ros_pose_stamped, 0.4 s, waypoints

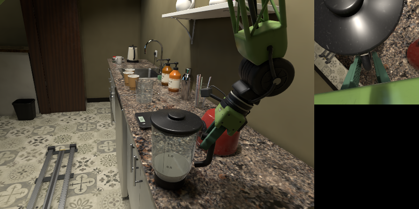R 709 -137 151, -29 31 -90, 73 69 0, 31. Base. Camera 355 -449 441, 49 79 -37, 86 -50 6
pose: {position: {x: 0.7090, y: -0.1375, z: 0.1507}, orientation: {x: -0.387, y: -0.896, z: -0.086, w: 0.201}}
gripper: {position: 0.0305}
base: {forward: 0.0000, left: 0.0000, turn_left: 0.000}

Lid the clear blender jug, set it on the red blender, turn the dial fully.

pose: {position: {x: 0.7006, y: -0.1295, z: 0.1294}, orientation: {x: -0.387, y: -0.896, z: -0.086, w: 0.199}}
base: {forward: 0.0000, left: 0.0001, turn_left: 0.000}
